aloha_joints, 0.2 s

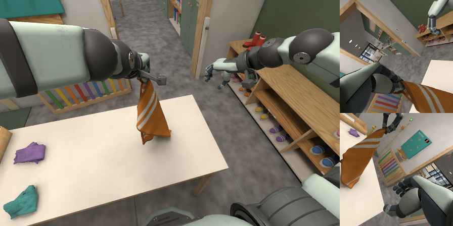R joints 153 69 41 112 46 -16 -75, 495 -284 326, 14 9 -99, 81 56 17, 39, tips 13 13 104, 18 65 105, 4 65 105, -10 66 102. L joints 156 2 48 106 31 -4 -3, 511 -47 384, 21 -7 -97, -91 36 -22, 0, tips 12 -33 106, 18 -43 106, 2 -42 106, -11 -38 102. Torso joints 747. Base. Head -15 52. Camera 126 -22 693, 59 -16 -79, -26 -97 0
[2.721, 0.034, 0.843, 1.842, 0.537, -0.075, -0.057, 0.00, 0.012, -0.033, 0.106, 0.018, -0.043, 0.106, 0.002, -0.042, 0.106, -0.011, -0.038, 0.102, 2.679, 1.204, 0.722, 1.955, 0.801, -0.279, -1.302, 0.49, 0.013, 0.013, 0.104, 0.018, 0.065, 0.105, 0.004, 0.065, 0.105, -0.010, 0.066, 0.102, 0.747, 0.000, 0.000, 0.000, -0.261, 0.907]

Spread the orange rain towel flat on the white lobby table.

[2.722, 0.146, 0.819, 1.886, 0.423, -0.082, -0.228, 0.00, 0.017, -0.067, 0.088, 0.015, -0.023, 0.096, 0.004, -0.032, 0.101, -0.011, -0.038, 0.102, 2.657, 1.228, 0.705, 1.963, 0.768, -0.298, -1.367, 0.49, 0.013, 0.013, 0.104, 0.018, 0.066, 0.105, 0.004, 0.065, 0.105, -0.010, 0.066, 0.102, 0.747, 0.000, 0.000, 0.000, -0.261, 0.908]
